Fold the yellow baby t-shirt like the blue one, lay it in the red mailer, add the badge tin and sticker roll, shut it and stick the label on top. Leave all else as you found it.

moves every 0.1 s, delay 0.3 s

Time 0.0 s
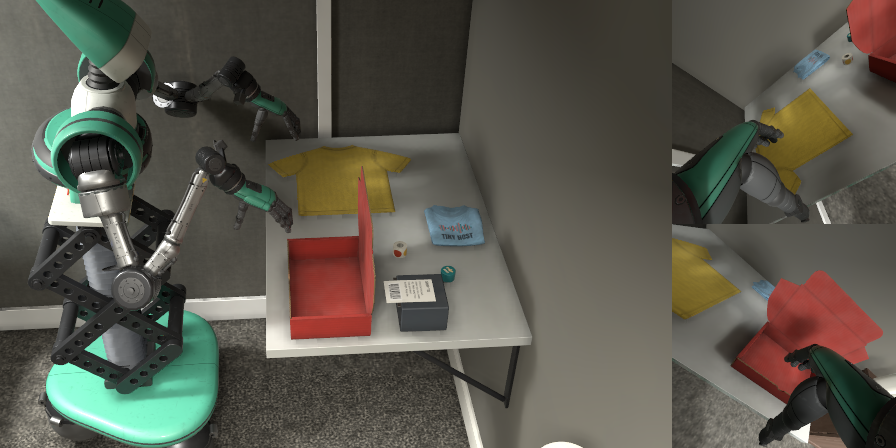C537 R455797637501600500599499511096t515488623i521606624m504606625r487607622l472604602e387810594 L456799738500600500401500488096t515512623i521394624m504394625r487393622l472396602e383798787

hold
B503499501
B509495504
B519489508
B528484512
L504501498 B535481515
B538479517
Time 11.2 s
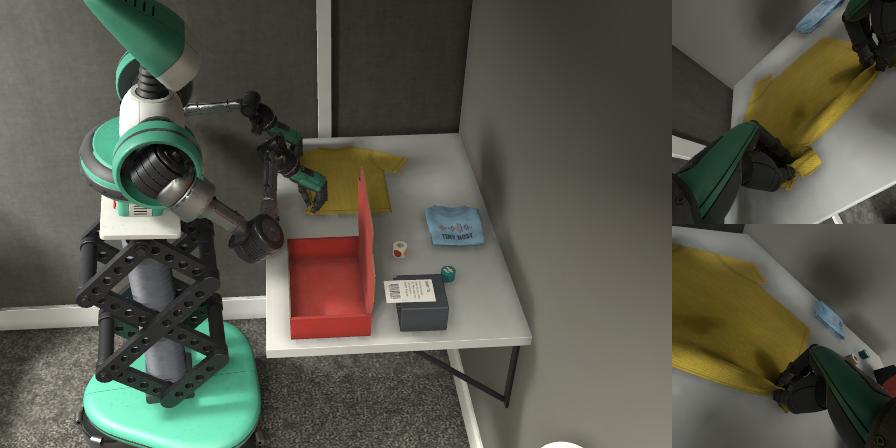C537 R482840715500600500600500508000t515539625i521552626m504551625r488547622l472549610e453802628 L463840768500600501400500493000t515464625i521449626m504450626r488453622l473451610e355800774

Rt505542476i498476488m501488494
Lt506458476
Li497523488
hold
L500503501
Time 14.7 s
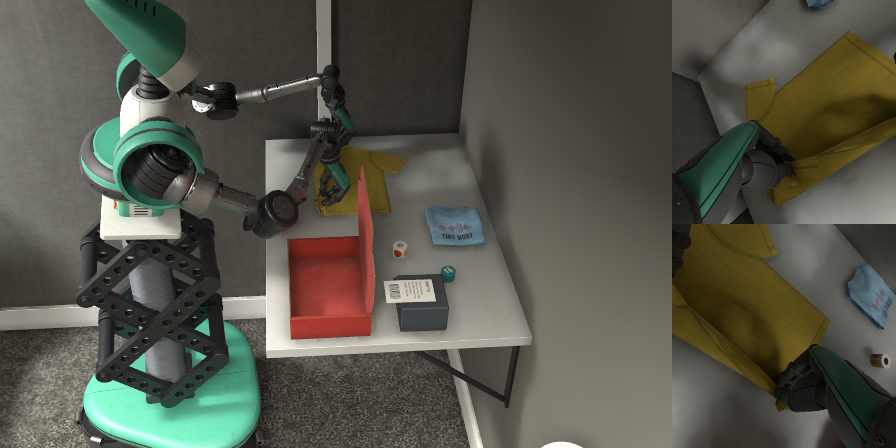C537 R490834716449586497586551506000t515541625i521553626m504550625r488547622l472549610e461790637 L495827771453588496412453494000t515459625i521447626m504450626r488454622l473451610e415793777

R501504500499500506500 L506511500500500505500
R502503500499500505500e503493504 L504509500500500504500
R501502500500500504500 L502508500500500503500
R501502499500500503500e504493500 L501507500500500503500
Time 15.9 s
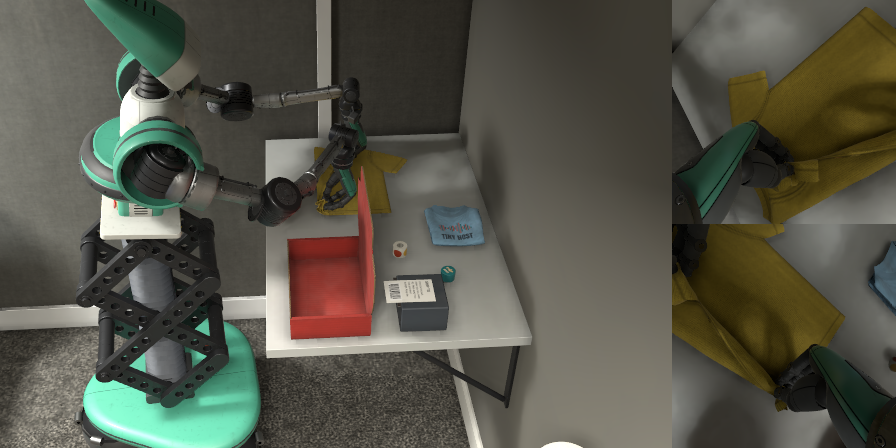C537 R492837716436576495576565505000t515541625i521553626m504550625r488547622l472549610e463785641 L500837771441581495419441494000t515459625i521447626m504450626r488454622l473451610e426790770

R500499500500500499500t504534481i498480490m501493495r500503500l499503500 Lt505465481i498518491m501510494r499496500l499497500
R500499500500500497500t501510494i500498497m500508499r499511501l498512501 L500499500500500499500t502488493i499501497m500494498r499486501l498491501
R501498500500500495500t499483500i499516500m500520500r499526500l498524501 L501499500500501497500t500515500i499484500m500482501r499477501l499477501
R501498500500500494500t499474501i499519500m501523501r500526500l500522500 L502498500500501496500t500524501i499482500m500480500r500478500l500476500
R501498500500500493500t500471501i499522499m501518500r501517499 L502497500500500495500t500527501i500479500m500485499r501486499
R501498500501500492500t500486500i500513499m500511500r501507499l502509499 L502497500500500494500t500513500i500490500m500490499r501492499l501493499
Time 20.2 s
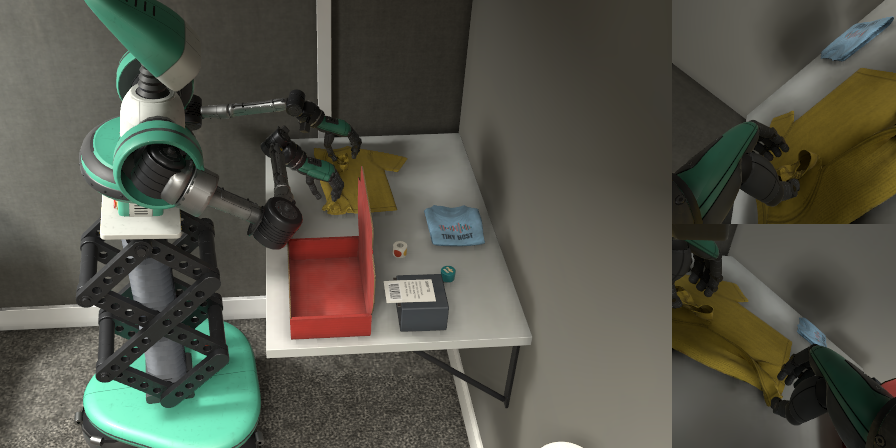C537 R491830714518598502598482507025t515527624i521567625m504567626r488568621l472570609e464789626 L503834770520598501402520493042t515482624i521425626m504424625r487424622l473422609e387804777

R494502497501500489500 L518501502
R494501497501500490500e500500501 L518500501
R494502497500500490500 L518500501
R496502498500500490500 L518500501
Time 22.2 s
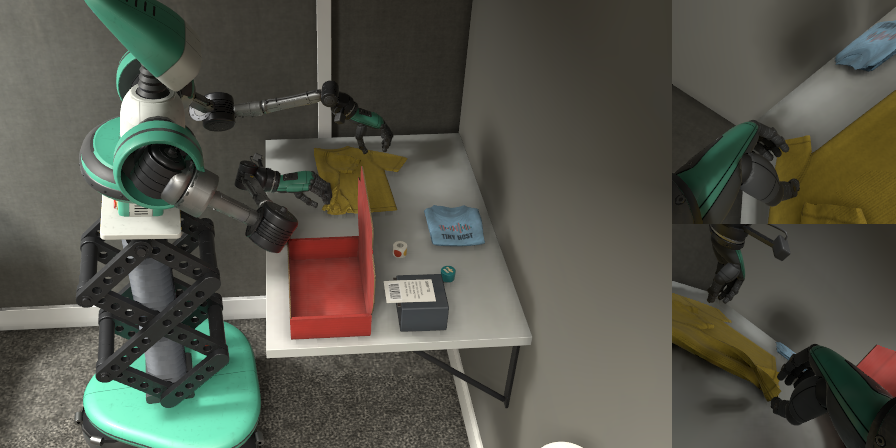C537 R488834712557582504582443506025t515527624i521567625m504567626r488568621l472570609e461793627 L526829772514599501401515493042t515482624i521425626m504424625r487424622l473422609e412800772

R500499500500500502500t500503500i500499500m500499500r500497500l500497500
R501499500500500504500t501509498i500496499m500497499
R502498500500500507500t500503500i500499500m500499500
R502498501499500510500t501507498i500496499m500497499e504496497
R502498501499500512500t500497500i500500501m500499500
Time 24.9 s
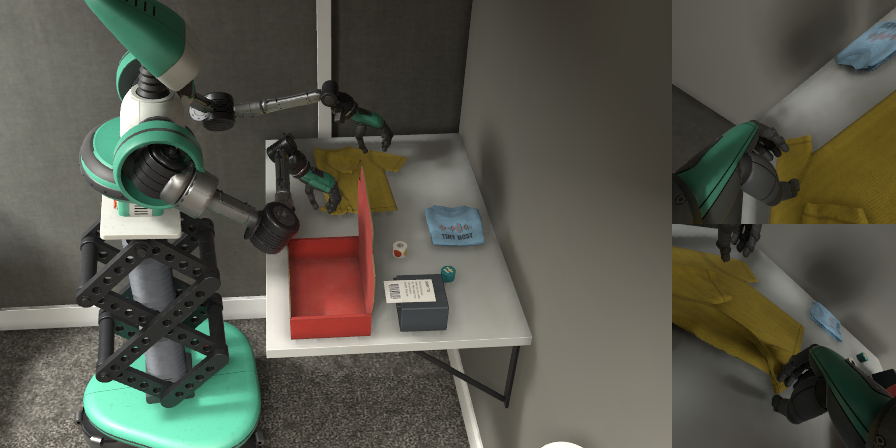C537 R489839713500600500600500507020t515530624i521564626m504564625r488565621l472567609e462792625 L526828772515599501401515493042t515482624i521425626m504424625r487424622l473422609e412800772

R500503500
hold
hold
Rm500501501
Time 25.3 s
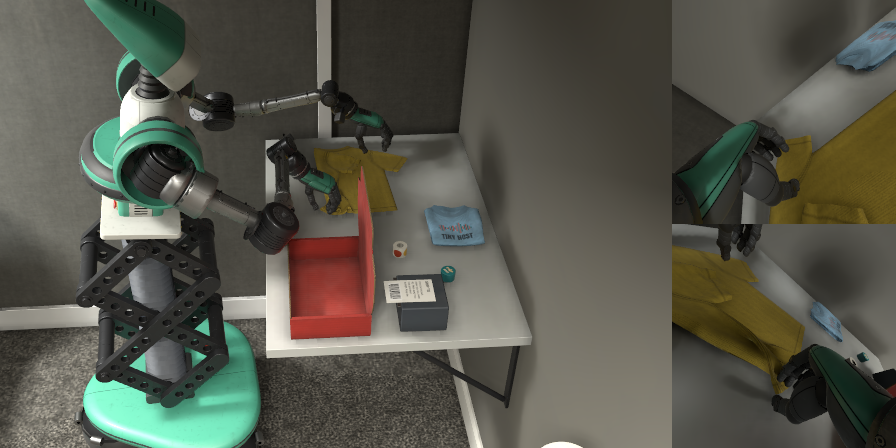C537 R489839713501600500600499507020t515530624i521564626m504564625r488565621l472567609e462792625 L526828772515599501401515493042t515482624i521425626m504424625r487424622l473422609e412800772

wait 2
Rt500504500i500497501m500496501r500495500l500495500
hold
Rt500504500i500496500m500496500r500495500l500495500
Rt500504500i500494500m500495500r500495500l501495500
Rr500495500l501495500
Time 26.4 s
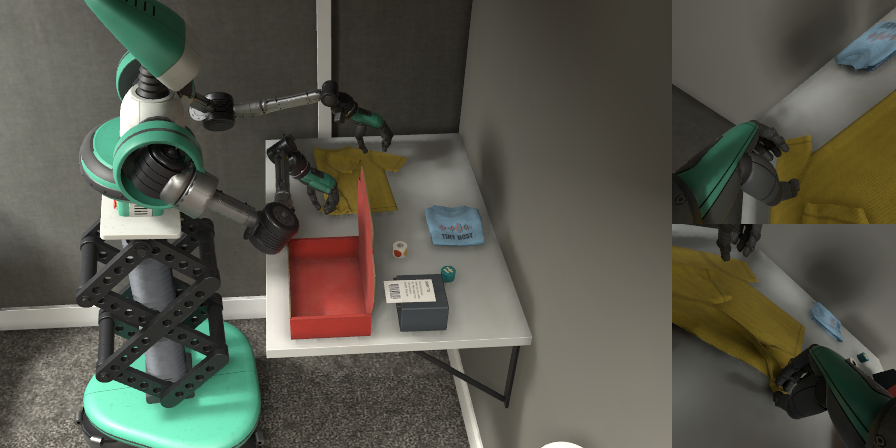C537 R489839713501600500600499507004t515536624i521556626m504555625r487555622l473557609e462792625 L526828772515599501401515493042t515482624i521425626m504424625r487424622l473422609e412800772

Rt500506499i500494498m500496500r500495500l500495500
Rt500506500i500495499
Rt502518494i499490497m500496498
R499502499t504533484i498482492m501492495
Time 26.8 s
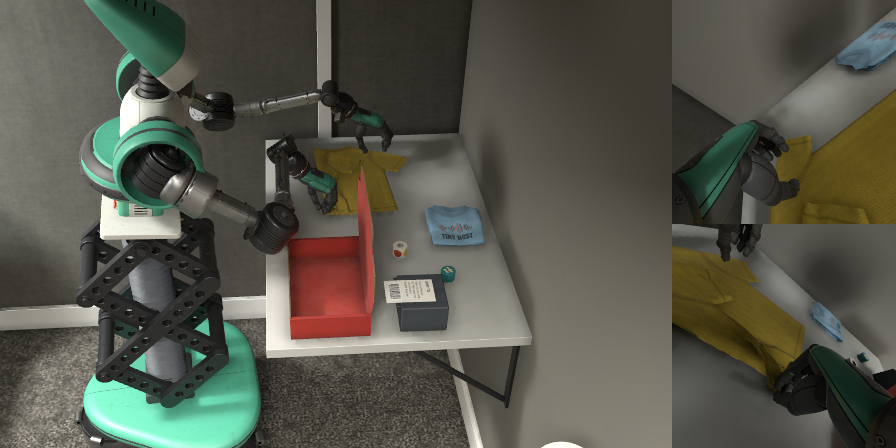C537 R489839713501600500600499507000t515537625i521552626m504551626r487550622l472552609e462792625 L526828772515599501401515493042t515482624i521425626m504424625r487424622l473422609e412800772

Rt506542475i497477488m501489494
R499502499t506538477
Rt506537478
R500503500
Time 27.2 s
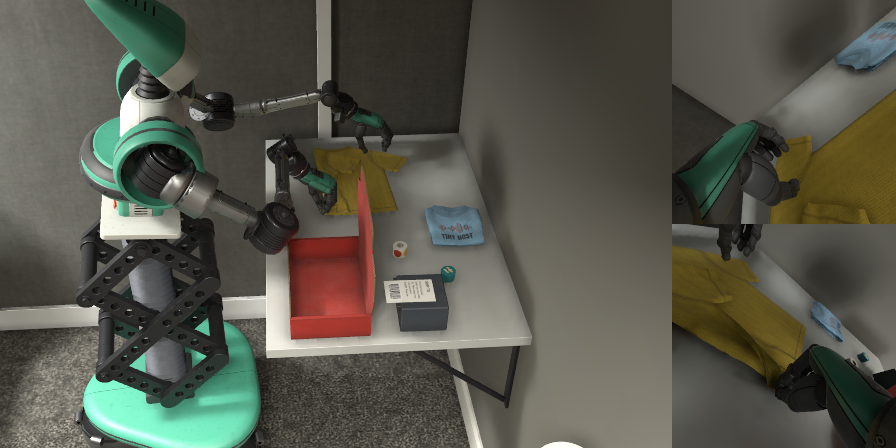C537 R489839713500600500600500508000t515543624i521549625m505550625r487547622l472549609e462792625 L526828772515599501401515493042t515482624i521425626m504424625r487424622l473422609e412800772

hold
R500502500
hold
hold
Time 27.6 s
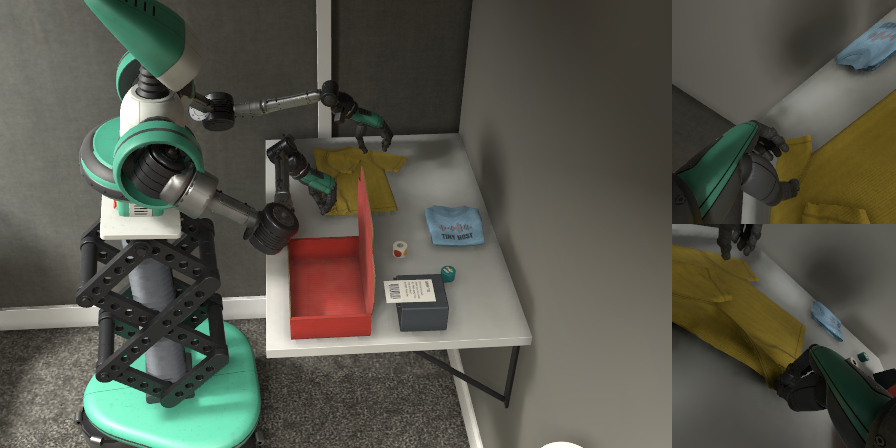C537 R489840713501600500600499507000t513547623i522549625m506547624r487547622l472549609e462792625 L526828772515599501401515493042t515482624i521425626m504424625r487424622l473422609e412800772

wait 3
R500503499
hold
hold
R500499500500501502500
R499496500499501503500
R500492500499500505500
R501488500499500506500
R503486500499500509500
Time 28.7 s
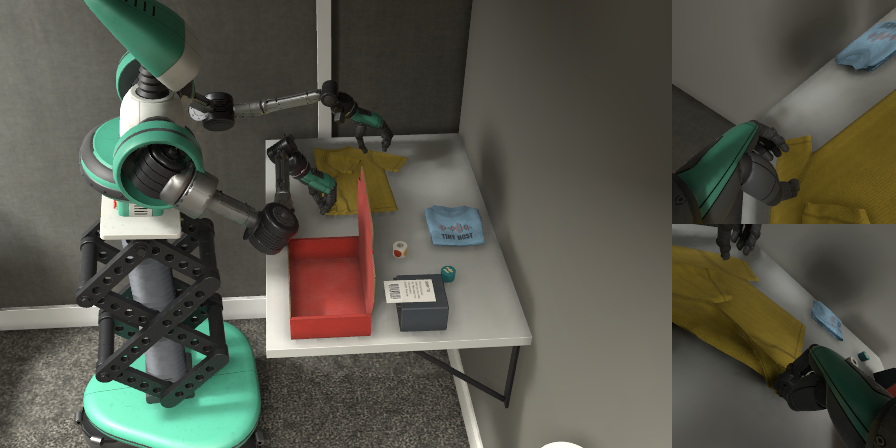C537 R489839713498600500600502507000t514547623i522550625m506548624r487547622l472549609e462792626 L526828772515599501401515493042t515482624i521425626m504424625r487424622l473422609e412800772

R504487501499500511500
R505490501500500510500
R505492501500500508500
R504495500500500505500t503515493i498489495m499497498r500504500l500504500
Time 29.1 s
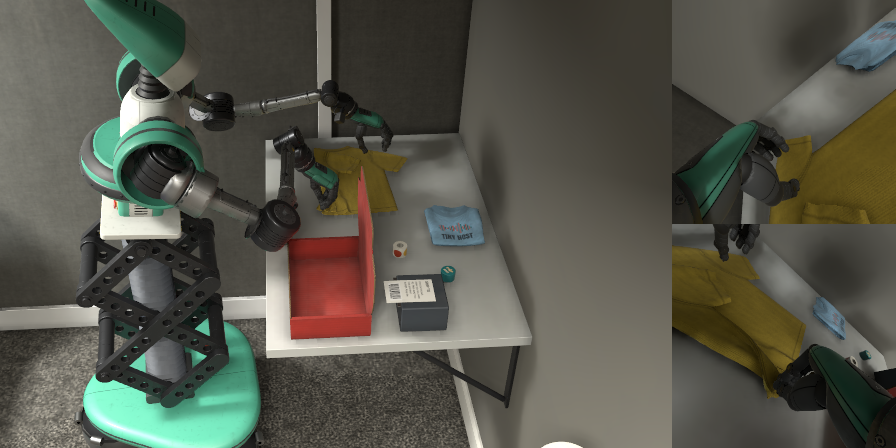C537 R489835713489599499599511507000t514547623i522550625m506548624r487547622l472549609e463791626 L526828772515599501401515493042t515482624i521425626m504424625r487424622l473422609e412800772

hold
Rt503517492
Rt502517492
Rt502513493i498490496m499498499
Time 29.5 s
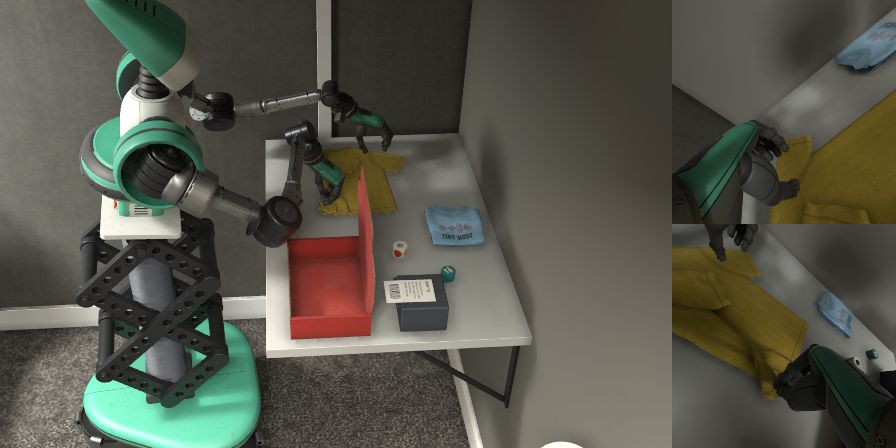C537 R490832713479598499597521507000t515547623i523551626m504548624r487550622l472552609e464789628 L526828772515599501401515493042t515482624i521425626m504424625r487424622l473422609e412800772

Rt501506496i498494497m499500500
Rt500499499i498498499m499502501
Rt500497500i499499500
R499499500500500499500t500494501i500502501m500506502r500503500l500503501
R499498501500500497500t499485502i501513502m499515503r500509500l499510501
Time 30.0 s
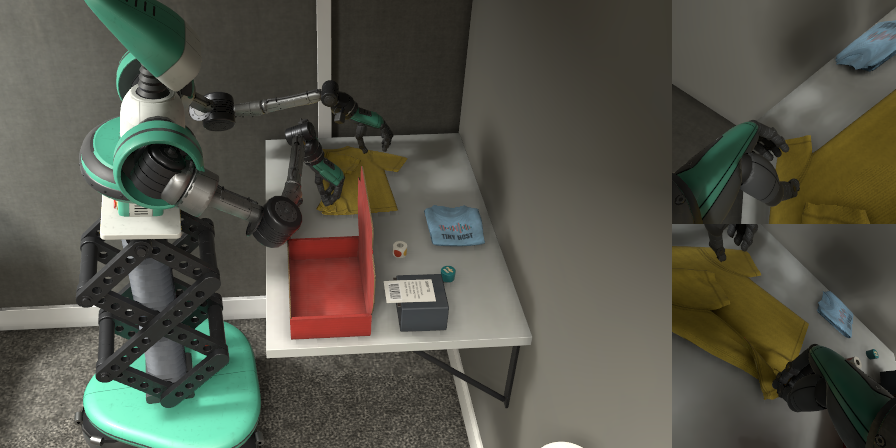C537 R490832713479598499597521507000t514547622i524551626m503548624r487551622l472553609e464789628 L526828772515599501401515493042t515482624i521425626m504424625r487424622l473422609e412800772

R500497503500500495500t499477501i500521500m498522502r500520501l499518500
R500497504500500493500t500479501i500521500m500520500r500515500l501515500
R499496505500500491500i499510498m501512499r500509499l501510500
R499496506501500489500t501495500i499506499r500507499l501507499
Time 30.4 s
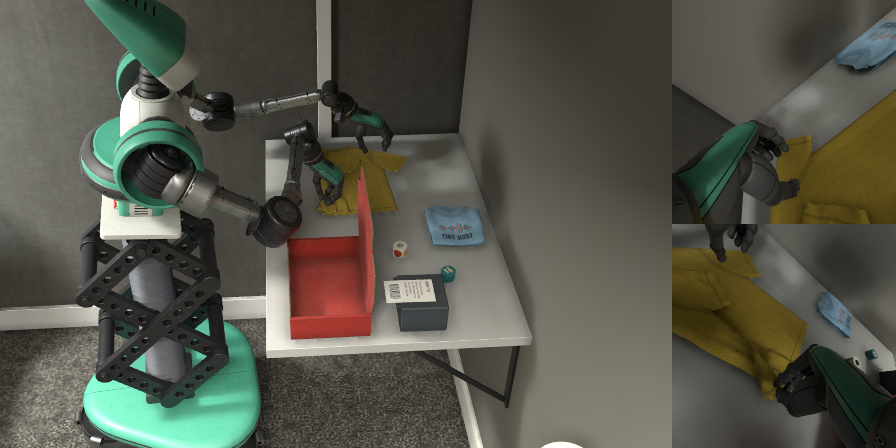C537 R490832714481598499598519507001t514539623i523554627m503556626r487555622l472557610e464789628 L526828772515599501401515493042t515482624i521425626m504424625r487424622l473422609e412800772

R498497507501500487500m501501499l500505499
R498497508501500487500i499502499e501497505
R497498508501500486500
R498499508501500486500t501501501i499499500m501499500
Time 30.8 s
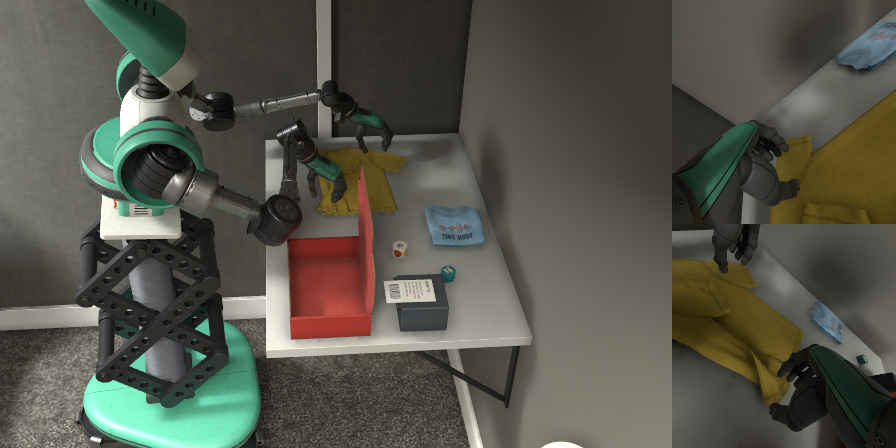C537 R491830716493600499599508507040t514519624i522573626m503575626r487571621l472574610e464789629 L526828772515599501401515493042t515482624i521425626m504424625r487424622l473422609e412800772

R497500508501500486500i500499500
R496500509501499486500
R495502509501499486500
R495503509501500486500
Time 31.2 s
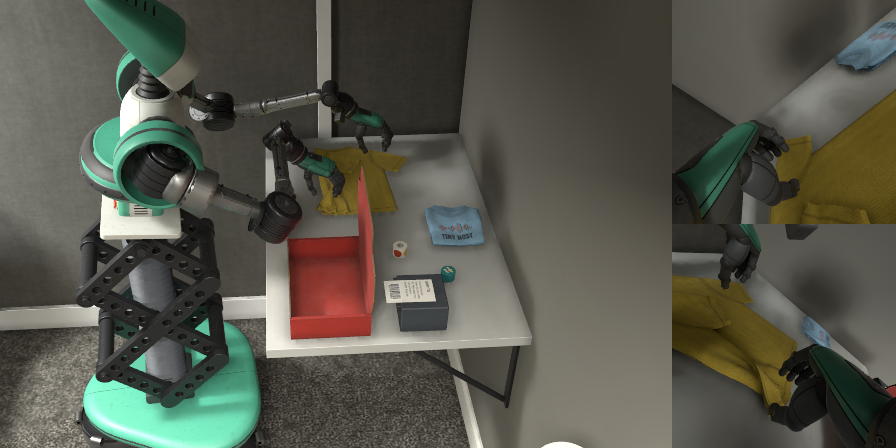C537 R491830719512599501599488507041t514518624i521575626m504575625r487575621l472577609e464788631 L526828772515599501401515493042t515482624i521425626m504424625r487424622l473422609e412800772

R496504508501500486500
R496505507501500486500
R498507504501500489500e497501508
R501510502501500493500e498501505
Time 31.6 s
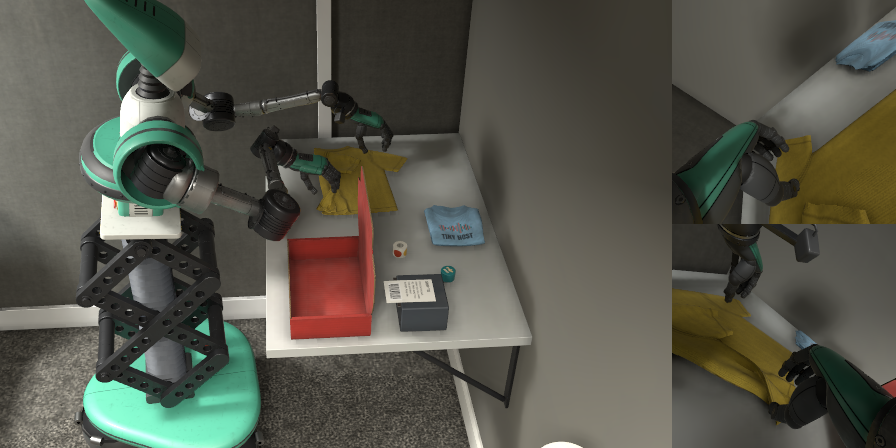C537 R490830723534594502594466507040t515519625i521574626m504574625r487575621l472577609e462790636 L526828772515599501401515493042t515482624i521425626m504424625r487424622l473422609e412800772

R506509501500500496500
R510506500
R513502500
R515501501
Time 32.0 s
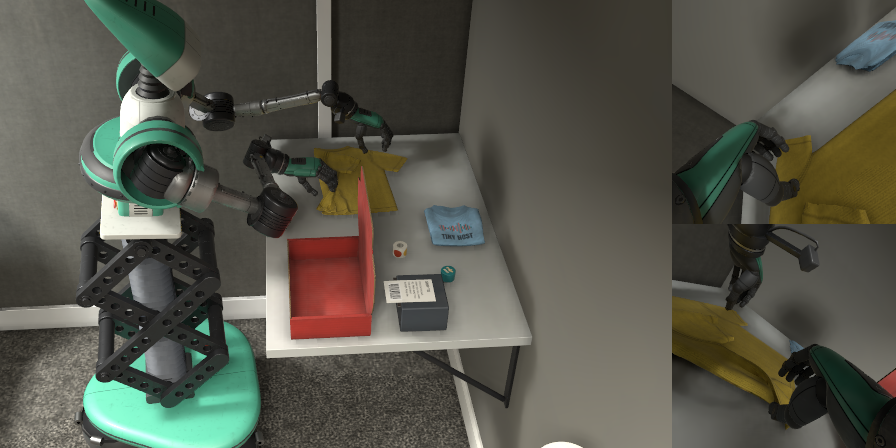C537 R490833725546589503589454506040t515519625i521574626m504574625r487575621l472577609e461790638 L526828772515599501401515493042t515482624i521425626m504424625r487424622l473422609e412800772

R515500500
R514499499
R512498498
R510499498
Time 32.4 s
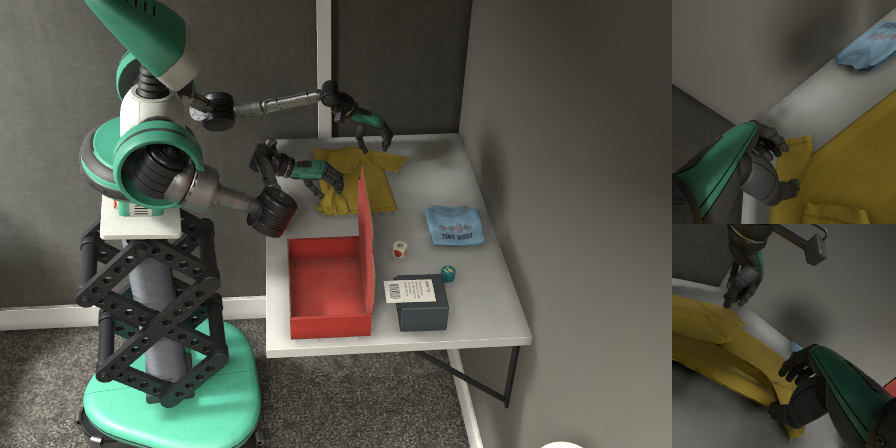C537 R495835725547588503588453506040t515519625i521574626m504574625r487575621l472577609e461790638 L526828772515599501401515493042t515482624i521425626m504424625r487424622l473422609e412800772

R507499498
R505499498
R503499499
hold
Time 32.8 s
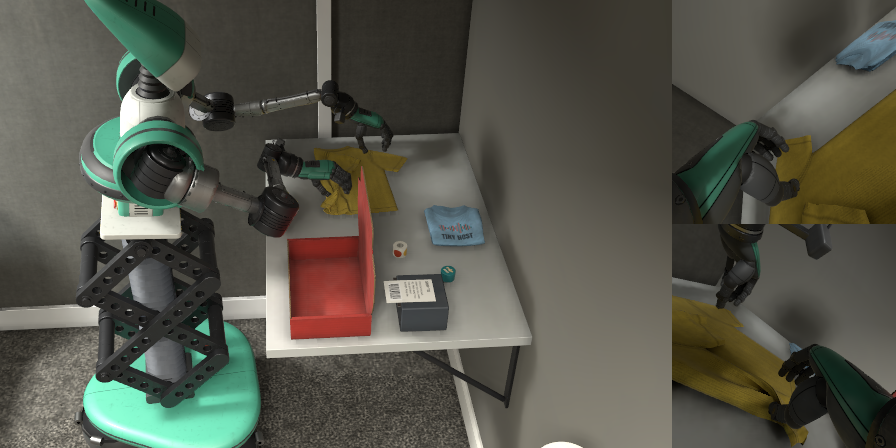C537 R500834725547588503588453506040t515519625i521574626m504574625r487575621l472577609e462789637 L526828772515599501401515493042t515482624i521425626m504424625r487424622l473422609e412800772

hold
R499498500
R499496499
R499495498501500500500
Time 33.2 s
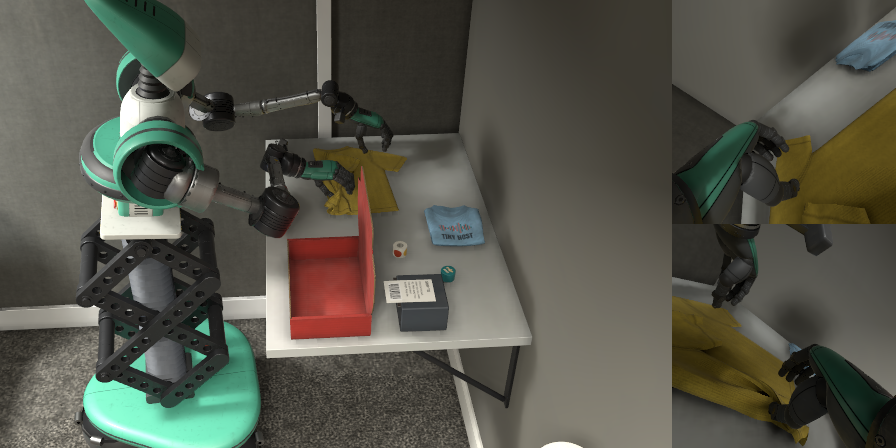C537 R501834724547588503588453506040t515519625i521574626m504574625r487575621l472577609e462789637 L526828772515599501401515493042t515482624i521425626m504424625r487424622l473422609e412800772

R500495497e504496496
R502496495
R504496493
R507498491
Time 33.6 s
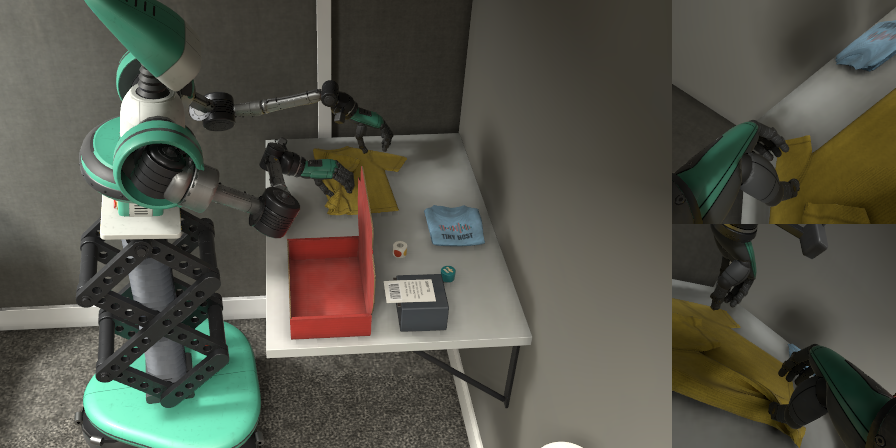C537 R501833724547588503588453506040t515519625i521574626m504574625r487575621l472577609e463789636 L526828772515599501401515493042t515482624i521425626m504424625r487424622l473422609e412800772

R509499490
R510499491
R509499493
R509500493
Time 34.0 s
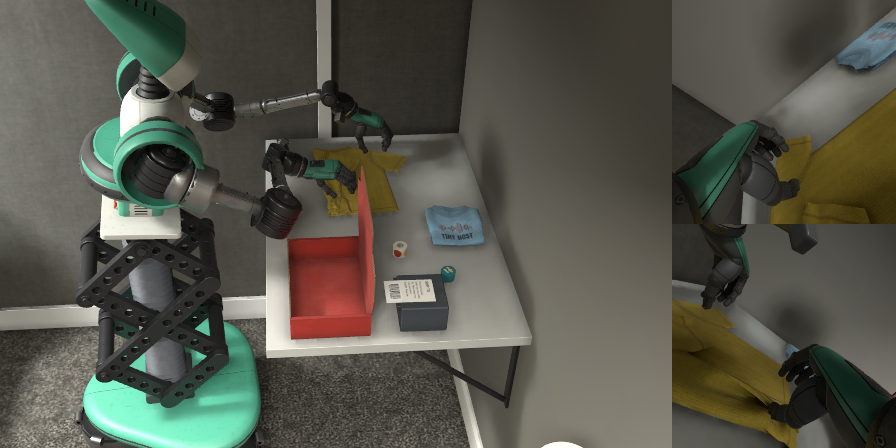C537 R503832721547588503588453506040t515519625i521574626m504574625r487575621l472577609e464787634 L526828772515599501401515493042t515482624i521425626m504424625r487424622l473422609e412800772

R509500493
R510500494
R511501495
R511501496
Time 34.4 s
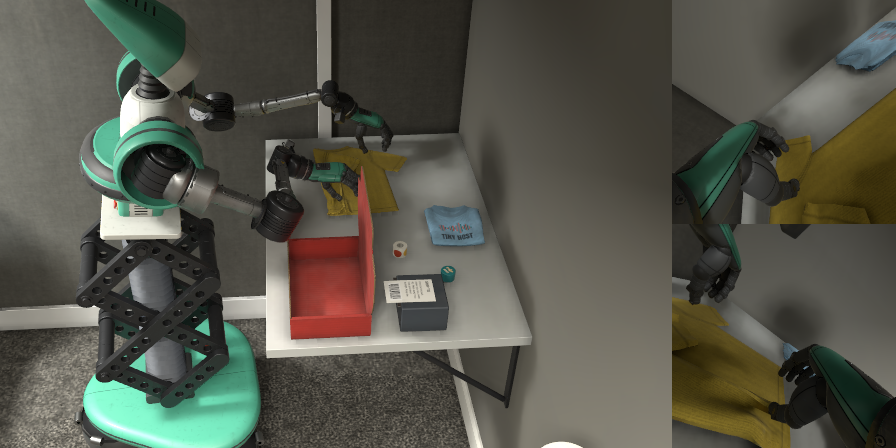C537 R507831717547588504588453506040t515519625i521574626m504574625r487575621l472577609e465787629 L526828772515599501401515493042t515482624i521425626m504424625r487424622l473422609e412800772

R510500496
R510500496e503495497
R511500497
R510500498
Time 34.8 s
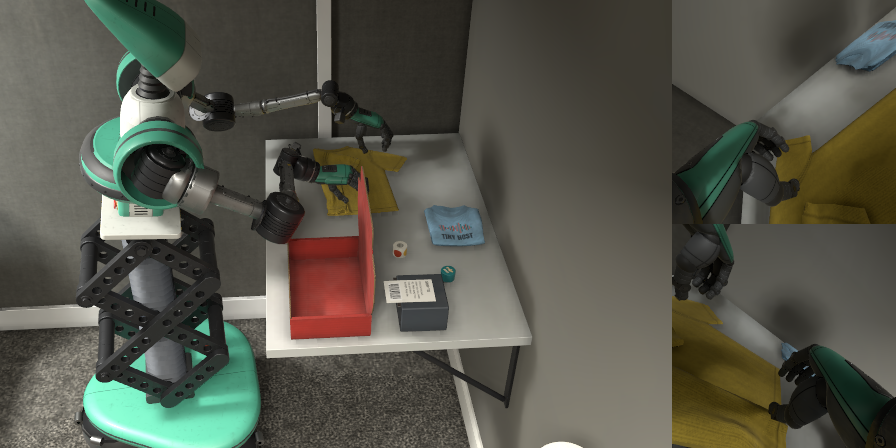C537 R511832716547588504588453506040t515519625i521574626m504574625r487575621l472577609e466787628 L526828772515599501401515493042t515482624i521425626m504424625r487424622l473422609e412800772

R508500498
R506500499
R505499500
hold
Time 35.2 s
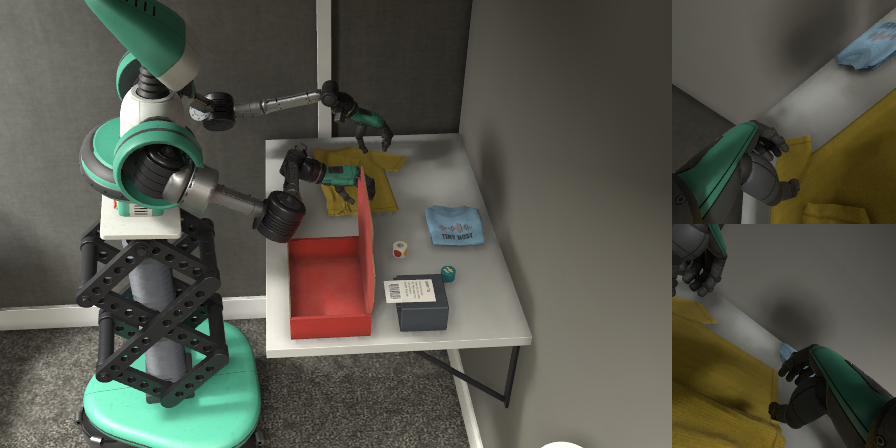C537 R516832714547588504588453506040t515519625i521574626m504574625r487575621l472577609e467785627 L526828772515599501401515493042t515482624i521425626m504424625r487424622l473422609e412800772

hold
hold
R504500501499499503500t500502500i500499500r500495500l500496500 L504500500500500501500t500499500i500501500r500504500l500503500
R510500502499499505500t501510498i499495499m500497499 L508500501500499502500t501492499i500505499m500502499
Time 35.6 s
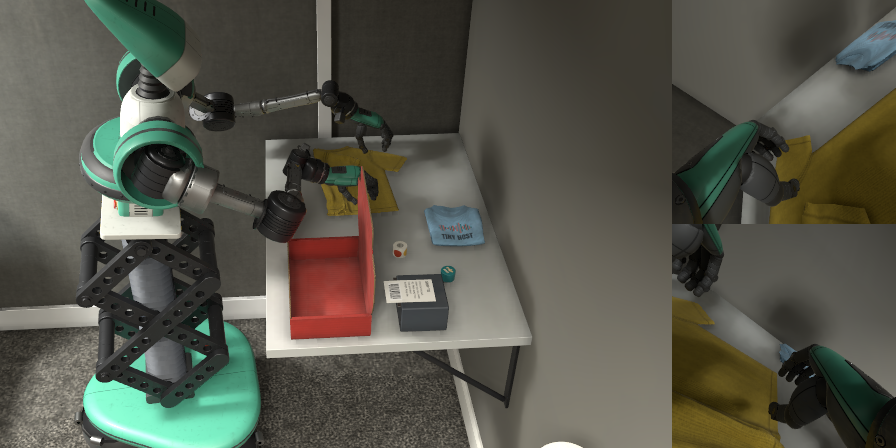C537 R517832714547588504588453506040t515519625i521574626m504574625r487575621l472577609e467785627 L526828772515599501401515493042t515482624i521425626m504424625r487424622l473422609e412800772

R517499504499499509500t500503500i500497500m500497500r500499500l500498500 L513500502500499503500t500498500i500503500m500502500r500502500l500502500
R521499505499499511500t500506499i500496500m500498500r500499500l500499500 L516501503500498503500t500495500i500503500r500501500l500501500
R522498506499498513500t501514496i500492498m500496499 L518501502500498503500t501486497i500507498m500504499
R520498506499498514500t500499500i500499500m500499500 L518502502500498503500t500499500i500501500m500501500
R518498506499498514500i500503500e504487513 L517502502500498504500t499505501i500497501m500501501
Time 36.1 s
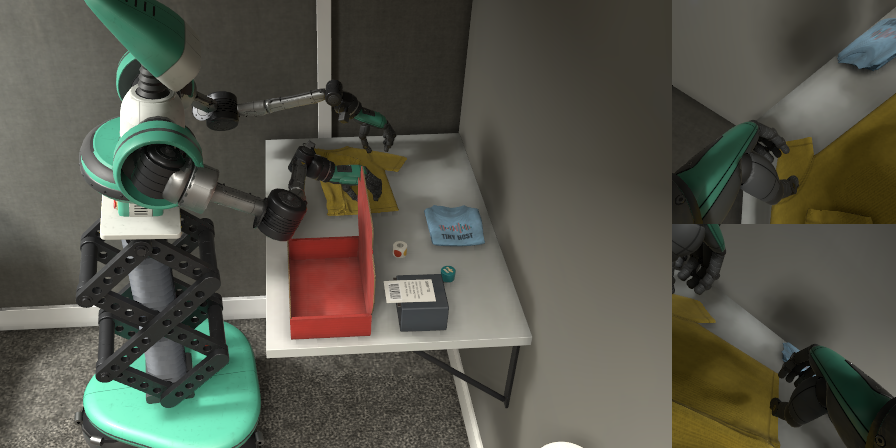C537 R521832715541591503591459508031t516525624i521570625m504572625r487571621l472573609e467784628 L529829773512599501401512492035t516477624i521428625m504426625r487427622l473425609e416798771

R517499505499498513500t499491502i500504501 L515503502500498504500m500500501
R514499505499498512500 L513504503500498503500i500498500
R512501504498499512500 L511506502500498503500
R509506503499499510500 L509510502500498503500
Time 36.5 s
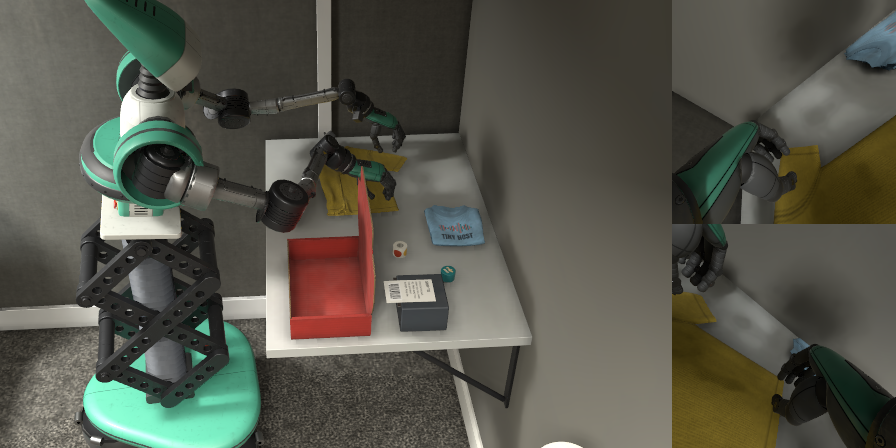C537 R528832718522597502597478511027t516527624i521568625m504570625r487570621l472573609e468780633 L536830774507600501401507489030t515474624i521430625m504428625r487428622l472425609e425794767

R507512502499499508500 L507514501500499503500
R504514502499499505500 L505515501500499502500
R503511501499499503500e498497509 L503511501
R501506500500499502500 L501506500
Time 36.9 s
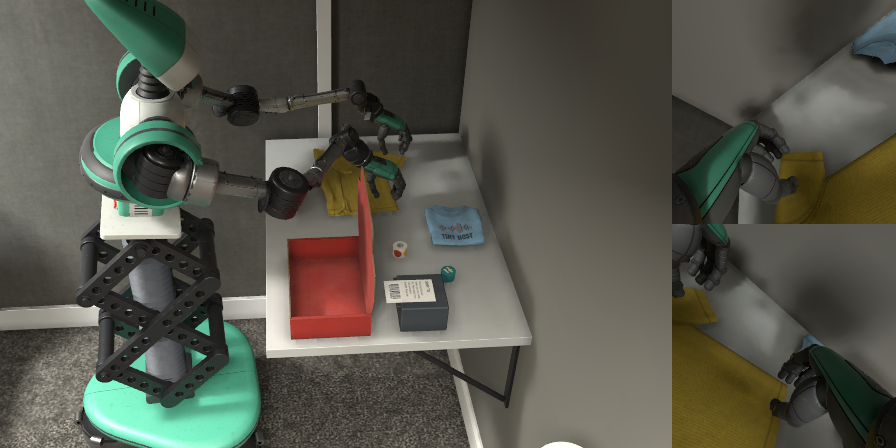C537 R533833720506600501599494513031t515524624i521569625m504570625r487570621l472573609e468776639 L540833775502600500401502487035t515478625i521428625m504428626r487428622l472425609e432789763

hold
hold
hold
R500500500 L500500501
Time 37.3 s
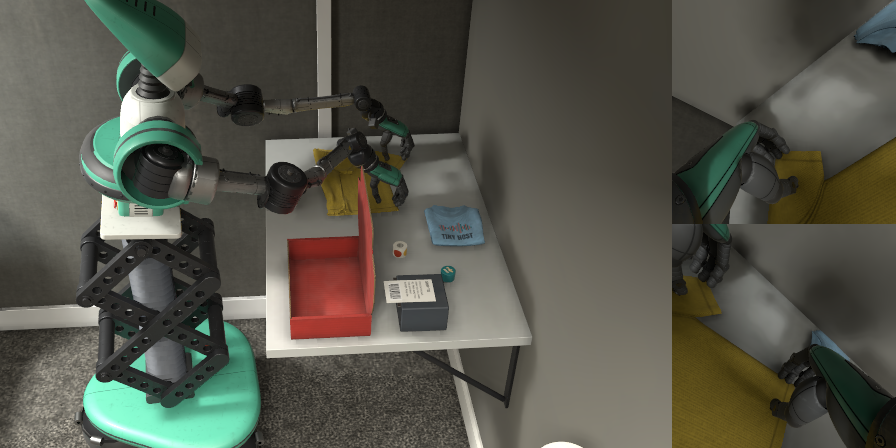C537 R534838720500600500599501515031t515524624i521569625m504570625r487570621l472573609e467776643 L542837775500600500401500486035t515478625i521428625m504428626r487428622l472425609e434788761

R500501500 L500501501
R500502500 L500502500
R499503500 L500503499
R499503500 L499504500
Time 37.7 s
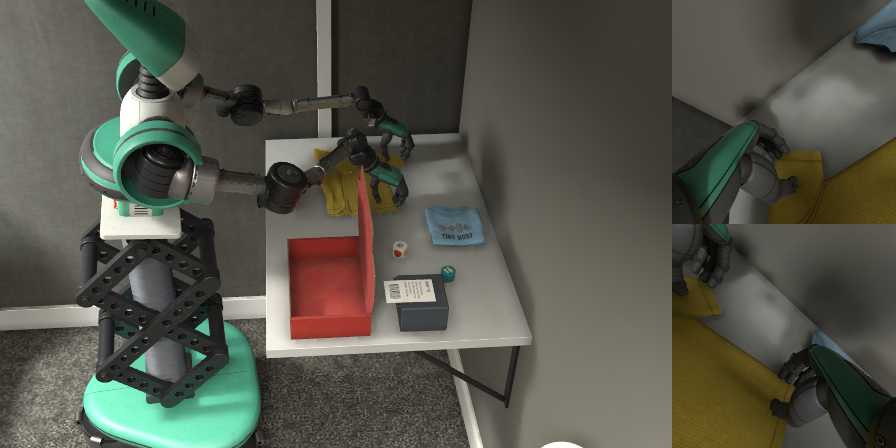C537 R534838720499600500599501515031t515524624i521569625m504570625r487570621l472573609e467776643 L542838775500600500401500486035t515478625i521428625m504428626r487428622l472425609e434788761

R500503500 L499504500
R500503500 L500503500
R500503500 L500503500
R500504500 L500503500
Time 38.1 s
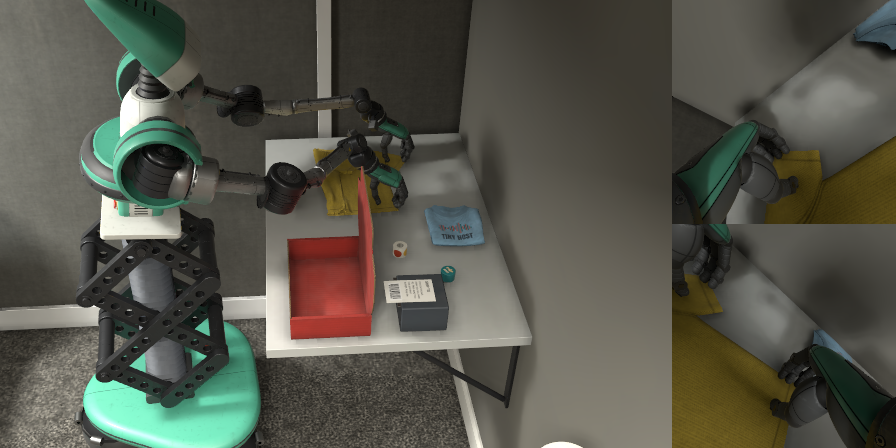C537 R534839720499600500599501515031t515524624i521569625m504570625r487570621l472573609e467776643 L542839775500600500401500486035t515478625i521428625m504428626r487428622l472425609e434788761

L500504500
Ri500501500 L500505500
Rm499500500 Lt501501500
hold
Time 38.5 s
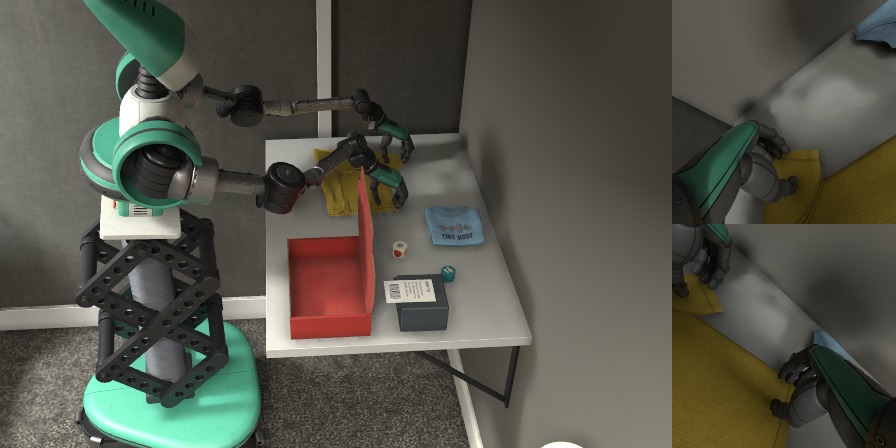C537 R534839720500600500599500515031t515524624i521569625m504570625r487570621l472573609e467777644 L542840775500600500401501486035t514478625i521428625m504428625r487428622l472425609e435788760

hold
Rt501499501
Lt501500500
Rm501500501 Li501500501
Lm501499500
hold
Rt501501500m500498500l500499500 Lt501499500i500502500m500501500r500501500l500501500
Rt501505500i500496500m500494500r500496500l500495500 L499505500t500495500i500507500m500505500r500505500l500505500
R499504499 L498505500r500505500
R499504499t500506500i500496500m500495500r500496500l501495500 L497505500t500495500i500507499m500505500r500505500l500505500
R499504499t500505500i500496500m500494500r500496500l501495500 L496505500t500495500i500507499m500505500r500505500l500505500
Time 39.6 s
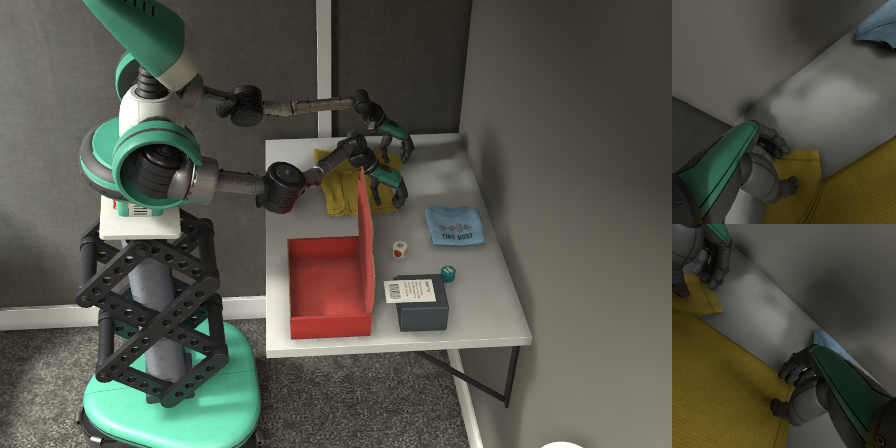C537 R534839720500600500599500515030t515524625i521570625m504568626r487570621l472572609e467777644 L542840775501600500401501486034t515478624i521430626m504429625r487429622l472426609e435788760

Rt500505500i500496500r500496500l500495500 L496505500t500495500i500506500m500505500r500505500l500505500
R499504499t500506500i500496500m500494500r500496500l500495500 L497505500t500496500m500505500r500505500l500505500
Rt500506500i500496500m500494500r500496500l500495500 L497505500t500496500i500505500m500505500r500505500l500505500
R499505499t500506499i500496500m500494499r500496500l500495500 L497505500t500495500i500505500m500505500r500505500l500505500
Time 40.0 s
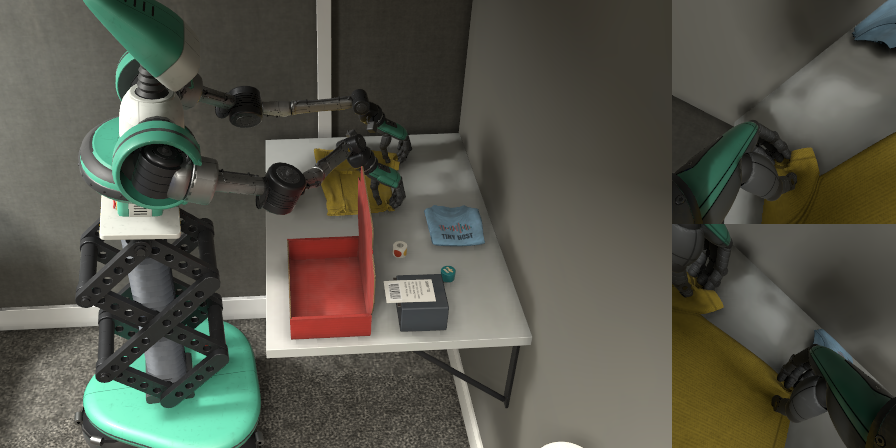C537 R533839720499600500599501515016t515530625i521563625m504560626r487564621l473564609e467777643 L541840775501600500401501486018t515471624i521440625m504437625r487437622l472434609e433789761

Rt501506499i500496500m500494499r500495500l500495500 L497505500t500495500i500505500m500505500r500505500l500505500
R499504499t501506500i500495500m500495500r500495500l500495500 L497505500t500495500i500505500m500505500r500506500l500505500
Ri500495500m500495500r500495500l500495500 L497505500t500495500i500506500m500505500r500506500l500505500
Rt501505500i500495500m500494500r500495500l500495500 Lt500494500i500506499m500505500r500506500l500505500
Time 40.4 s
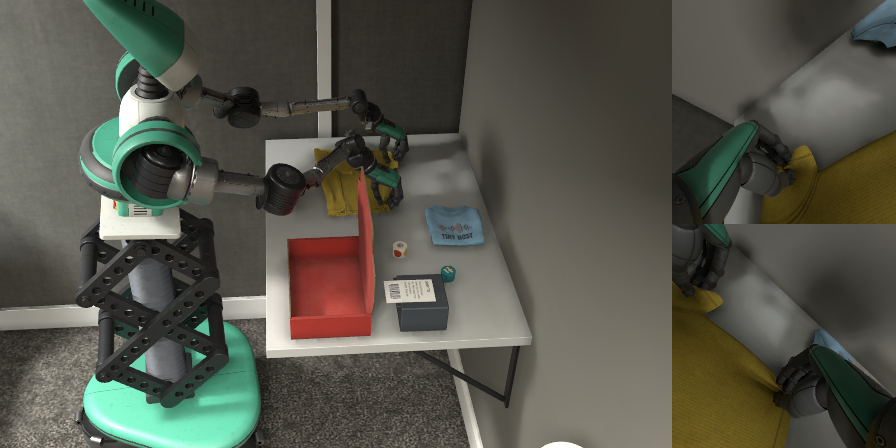C537 R533839720499600500599500515006t514536624i521559625m504554625r487559621l472559609e467777643 L540840774501600500401501486008t515467625i521445626m504442625r487442622l472440609e432790761

R500505499t500504499i500494500r500495500l500495500 Lt500494499m499505500r500506500l500505500
Rt500503499i500494499m500498499r500495500l501496500 Lt500496499i499503499m500505500l501505500
R500505499i500493498r500495500 Lt501494499i499504499m500502500l501504500
Rt501516495i499492497m500494497 Lt502478492i498512495m501504497
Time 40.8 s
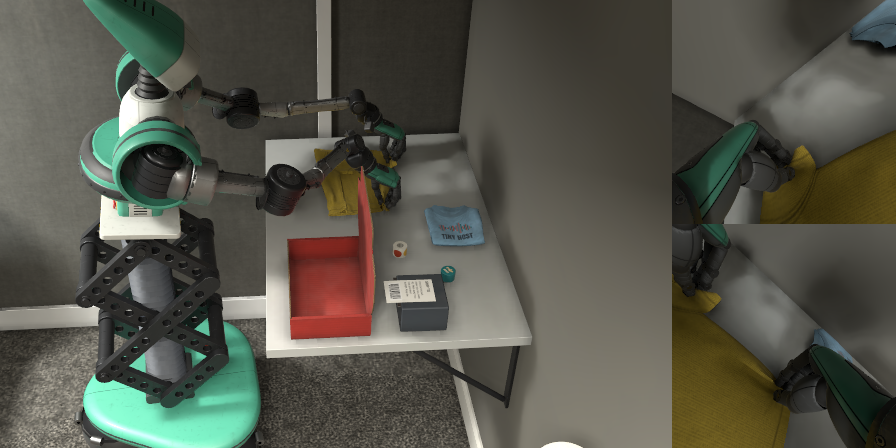C537 R532839720500600500599500515000t515538626i521554626m504550627r487553622l472552609e467777643 L539840774501600500401501486000t515464625i522449626m504448626r487449622l472446609e431791762

Rt503531487i498485493m501490495 Lt505464483i498520491m501508495
Rt506543477i498478489m502486493 L500505501t506457476i497525487m501511493
Rt506542476i500477488 L500504501
Rm502486492
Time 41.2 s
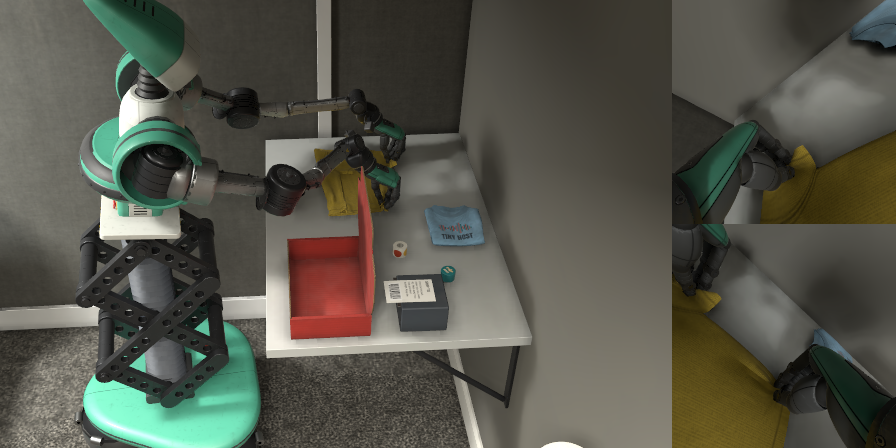C537 R532839720500600500599500515000t514539625i519552626m503549626r487547622l473549609e467777642 L539840774501600500401501486000t514462625i521448626m505449625r487453622l473451609e431791762

Rt506541476i499476488
hold
Rt505541476
hold
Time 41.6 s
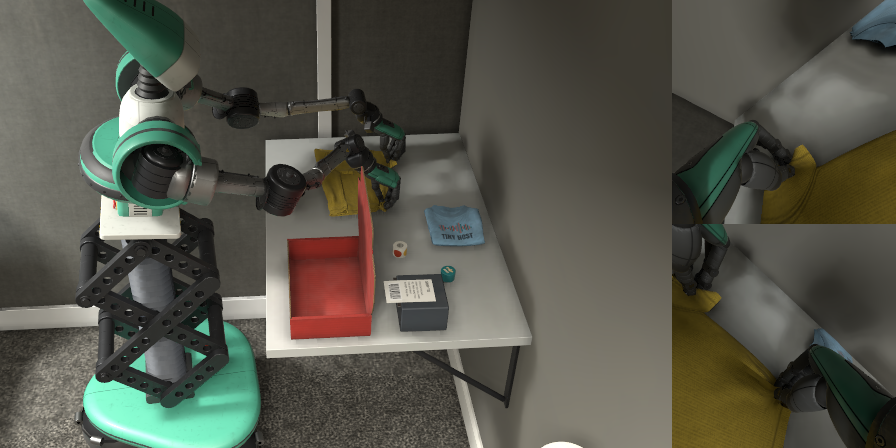C537 R532839720500600500599500515000t515540625i520553626m503548626r487547622l473549609e467777642 L539840774500600500401501486000t516462625i522448626m508449626r487453622l473451609e431791762

hold
R500503500500500499500 L500502500
L500500500500500500500
R500501500500500498500 L499497500500500498500
R499500499500500498500 L498494500500500497500
R499499499501500497500 L497491500500500497500
R498497499501500496500 L497488499501500496500
